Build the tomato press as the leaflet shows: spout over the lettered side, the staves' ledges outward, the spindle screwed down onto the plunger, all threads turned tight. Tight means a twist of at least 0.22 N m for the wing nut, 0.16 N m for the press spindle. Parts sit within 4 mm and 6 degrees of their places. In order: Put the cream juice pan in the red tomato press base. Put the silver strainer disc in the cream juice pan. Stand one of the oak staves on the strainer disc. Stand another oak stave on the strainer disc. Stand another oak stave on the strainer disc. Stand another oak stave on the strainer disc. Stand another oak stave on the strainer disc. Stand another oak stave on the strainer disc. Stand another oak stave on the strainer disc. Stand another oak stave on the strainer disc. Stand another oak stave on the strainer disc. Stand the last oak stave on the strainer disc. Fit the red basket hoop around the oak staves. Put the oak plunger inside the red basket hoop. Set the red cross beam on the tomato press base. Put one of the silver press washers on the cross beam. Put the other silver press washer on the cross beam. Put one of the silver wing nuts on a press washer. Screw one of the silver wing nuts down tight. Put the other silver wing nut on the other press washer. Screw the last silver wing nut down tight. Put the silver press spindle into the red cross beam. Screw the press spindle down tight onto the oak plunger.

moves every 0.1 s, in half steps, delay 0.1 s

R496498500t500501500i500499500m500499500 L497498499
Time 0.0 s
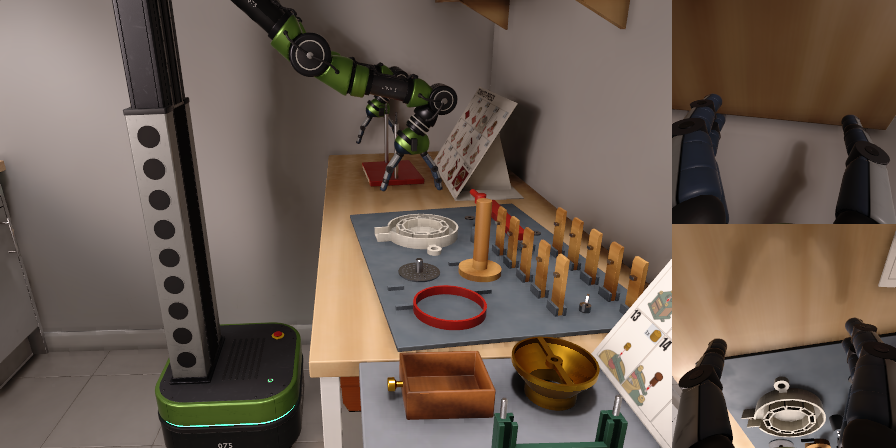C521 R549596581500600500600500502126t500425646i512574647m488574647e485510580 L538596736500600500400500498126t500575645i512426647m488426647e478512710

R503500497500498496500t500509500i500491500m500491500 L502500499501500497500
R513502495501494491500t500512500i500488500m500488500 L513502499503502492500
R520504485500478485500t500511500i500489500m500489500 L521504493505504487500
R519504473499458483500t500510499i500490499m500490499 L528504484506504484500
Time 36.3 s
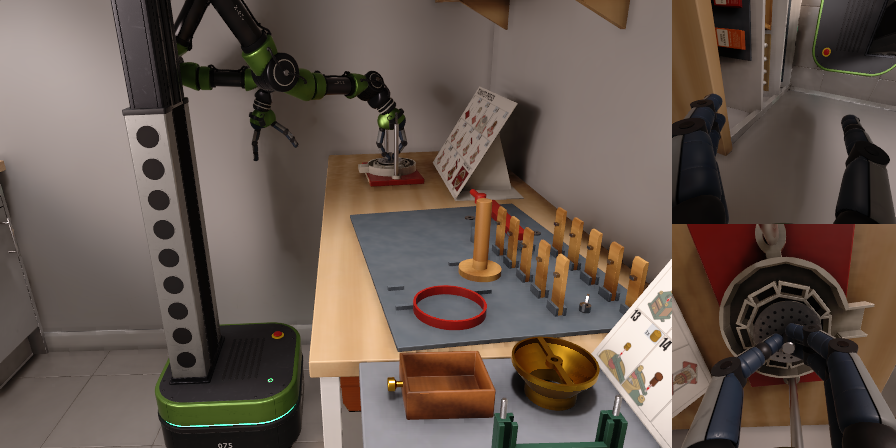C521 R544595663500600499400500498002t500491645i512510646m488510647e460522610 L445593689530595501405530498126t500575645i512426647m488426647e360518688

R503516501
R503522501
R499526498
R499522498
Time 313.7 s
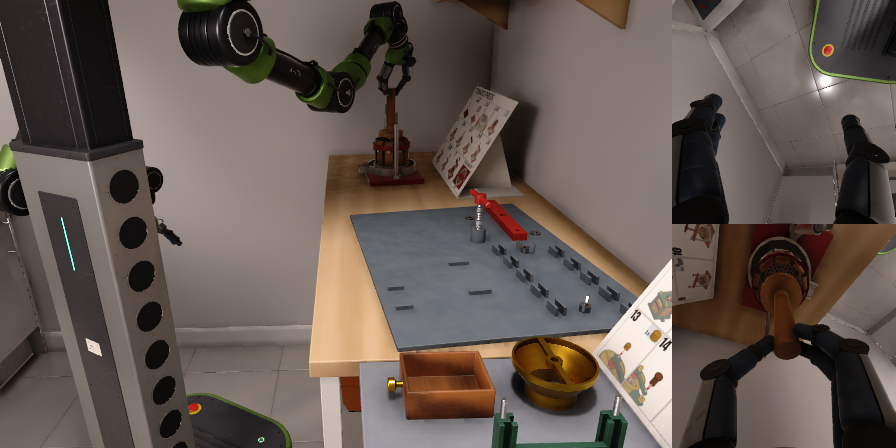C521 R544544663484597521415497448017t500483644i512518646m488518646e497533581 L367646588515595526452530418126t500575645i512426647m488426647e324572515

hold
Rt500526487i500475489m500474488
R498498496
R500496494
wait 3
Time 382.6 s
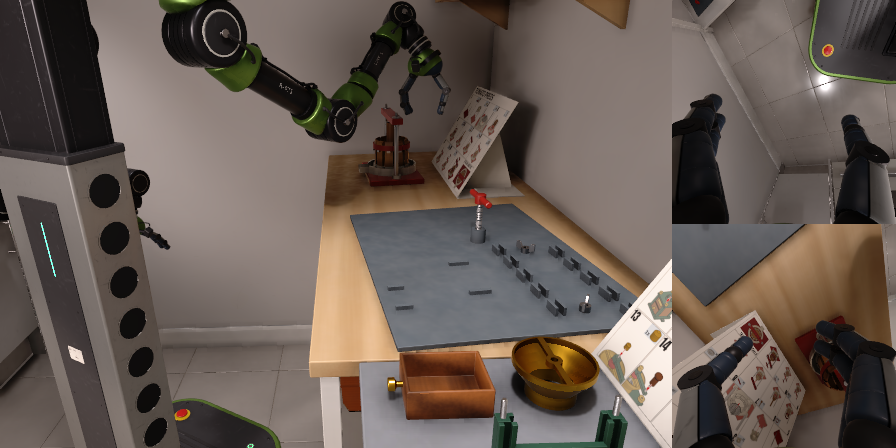C521 R561550598500600498408501538065t500458646i512541647m488539647e498549558 L360646582515595526452530417126t500575645i512426647m488426647e317572509

R556538349500516500500t500512500i500488500m500489500
R556540349500516500500t500505500i500495500m500495500
R556542349500516500500t500506500i500494500m500495500
R555542351500518500500t500505499i500497499m500497499
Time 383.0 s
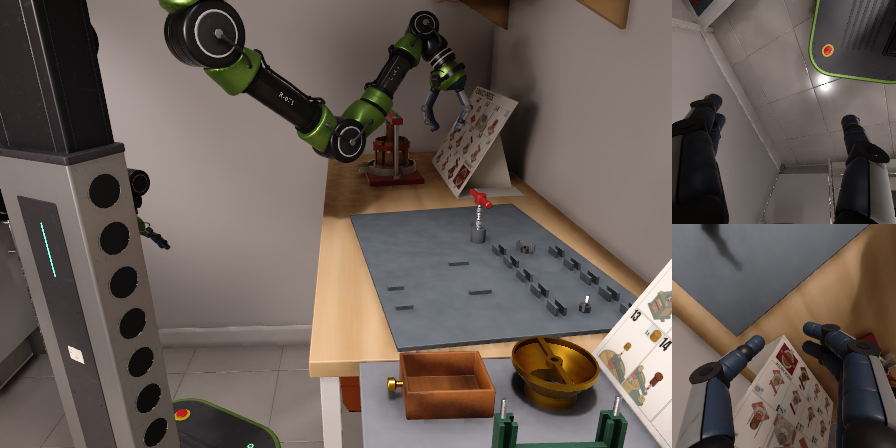C521 R571557571499600499412500548040t500470646i512528647m488527647e502557544 L360646582515595526452530417126t500575645i512426647m488426647e317572509

R553544352500518500500t500511497i500492498m500492498
R553546352500518500500t500504499i500497500m500497500
R553548352499516498500t500499501i500500501m500501501
R555548351499516498500i500502501
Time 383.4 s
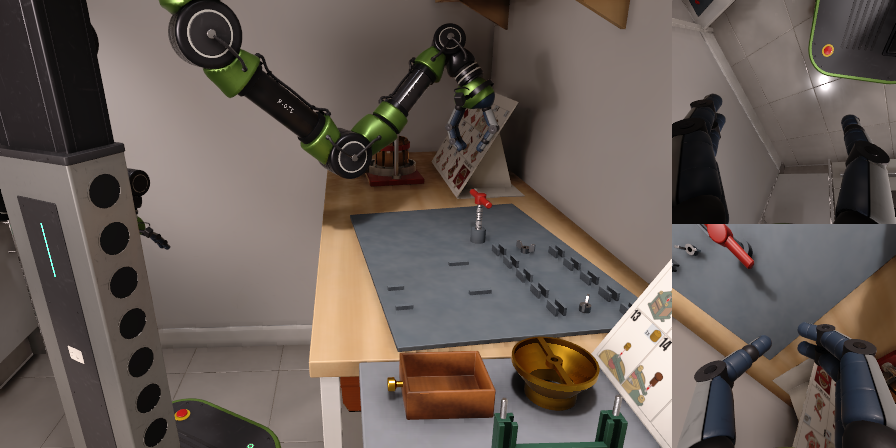C521 R582566543499600499418499558027t500478644i512523646m488522646e505563526 L360646582515595526452530417126t500575645i512426647m488426647e317572509

R554552354499516498500t500497501
R552556355501518497500
R551560357501518497500
R547566363501516497500
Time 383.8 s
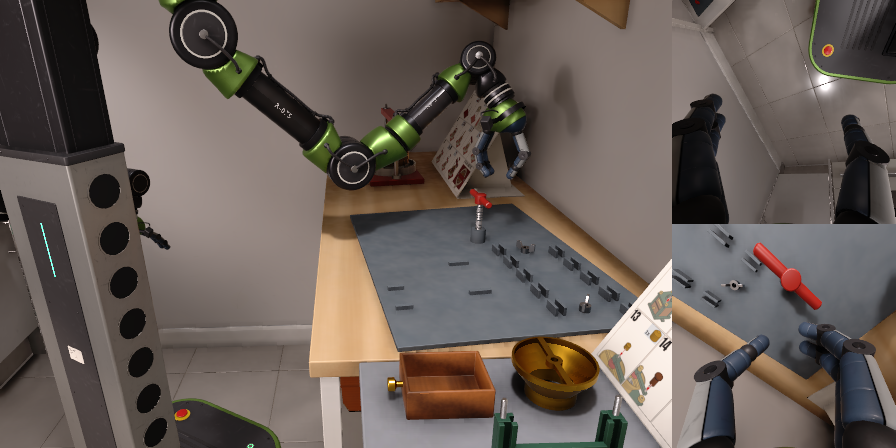C521 R591574520499600499424499564032t500475646i512524647m488524647e506564517 L360646582515595526452530417126t500575645i512426647m488426647e318572509

R538578384501514497500
R530588411499510498500
R518582445499506498500
R506566474
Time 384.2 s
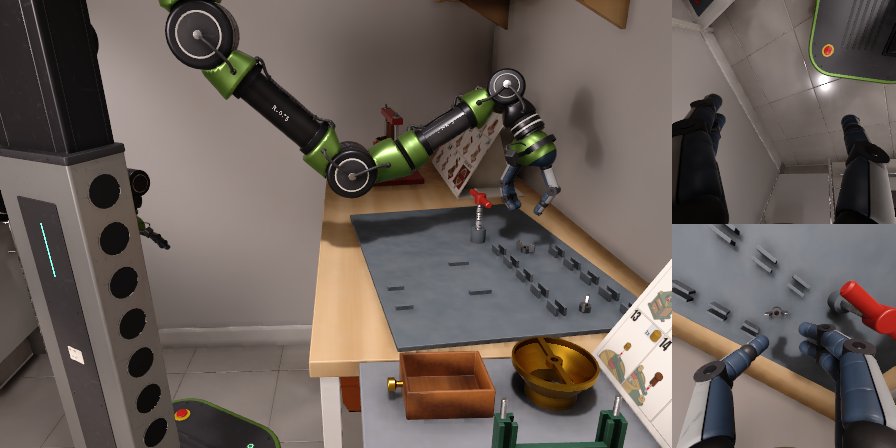C521 R599587499499600500430499571033t500474646i512524647m488524647e507565507 L360646582515595526452530417126t500575645i512426647m488426647e318572509

R501538491
R497516499
hold
hold
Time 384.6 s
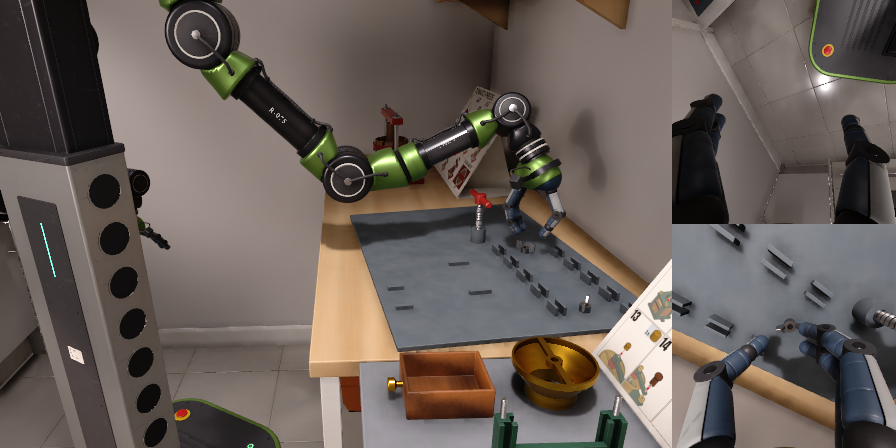C521 R600596496500600500430500572033t500474646i512524647m488524647e505566505 L360646582515595526452530417126t500575645i512426647m488426647e318572509

hold
hold
hold
R496496502
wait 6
R497510499
R498524501500502500500
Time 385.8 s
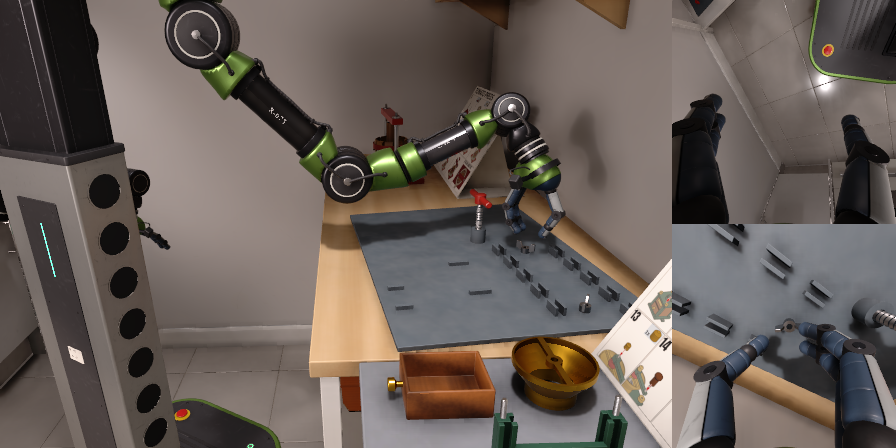C521 R600596496500600500430500572033t500474646i512524647m488524647e505566506 L360646582515595526452530417126t500575645i512426647m488426647e318572509

R498542501
R498550501
R497544499501502497500
R497530499
